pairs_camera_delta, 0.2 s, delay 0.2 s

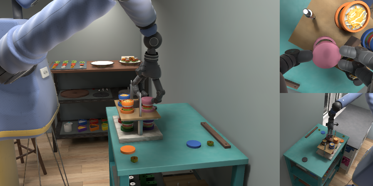R 34 28 1247, -7 93 36, -68 -31 66, 49, tips 0 -37 162, 15 33 161, -15 35 161. Base. Camera 530, 0 -96 -27

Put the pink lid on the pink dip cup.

position x=+0 y=-7 z=-2 grip=+6 thumb thumb_x=+0 thumb_y=-4 thumb_z=+5 index index_x=+0 index_y=+3 index_z=+2 middle middle_x=+0 middle_y=+3 middle_z=+5 | base forward=+0 left=+0 turn_left=+0.0
